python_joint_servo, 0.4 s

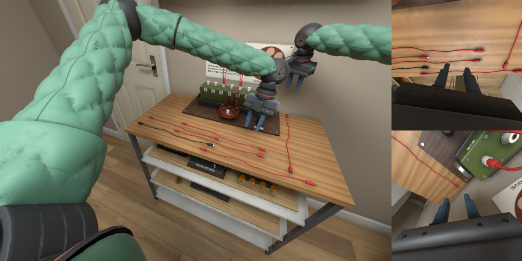R joints 109 27 -102 80 94 -89 -91, 934 -122 1033, 17 -13 -98, 61 79 0, 34. L joints 117 26 -115 109 121 -80 53, 653 12 950, -22 8 -97, -31 -95 0, 34. Torso joints 535. Base. Camera 143 35 1304, 70 32 -64, 41 -91 0
right.servo_j([1.899, 0.479, -1.782, 1.398, 1.642, -1.554, -1.596])
right.gripper.move(0.034)
left.servo_j([2.051, 0.449, -2.000, 1.895, 2.115, -1.393, 0.933])
left.gripper.move(0.034)
torso.move(0.535)
base.move(0.000, 0.000, 0.000)

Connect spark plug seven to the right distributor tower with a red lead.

right.servo_j([1.866, 0.538, -1.842, 1.510, 1.413, -1.375, -1.753])
left.servo_j([1.981, 0.318, -1.981, 1.801, 2.293, -1.428, 1.062])
